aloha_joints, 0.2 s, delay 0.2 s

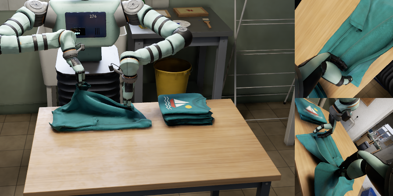R joints 77 47 -71 135 74 -102 111, 384 -33 140, 0 0 -100, 91 42 0, 0, tips 12 37 103, 17 47 105, 3 45 104. L joints 71 57 -71 107 114 -101 96, 406 164 69, -67 1 -74, -74 0 67, 25, tips 13 -22 104, 18 -58 105, 3 -60 105. Torso joints 239. Base. Camera 2079 33 941, -88 12 -46, 12 99 2
[1.240, 0.986, -1.240, 1.869, 1.991, -1.768, 1.672, 0.31, 0.013, -0.022, 0.104, 0.018, -0.058, 0.105, 0.003, -0.060, 0.105, 1.336, 0.816, -1.242, 2.363, 1.289, -1.774, 1.939, 0.00, 0.012, 0.037, 0.103, 0.017, 0.047, 0.105, 0.003, 0.045, 0.104, 0.239, 0.000, 0.000, 0.000]

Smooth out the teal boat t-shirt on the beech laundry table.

[1.212, 0.947, -1.255, 1.808, 1.986, -1.758, 1.636, 0.31, 0.013, -0.021, 0.104, 0.018, -0.058, 0.105, 0.003, -0.059, 0.105, 1.335, 0.816, -1.241, 2.363, 1.289, -1.774, 1.938, 0.00, 0.014, 0.047, 0.098, 0.017, 0.037, 0.101, 0.003, 0.043, 0.103, 0.239, 0.000, 0.000, 0.000]
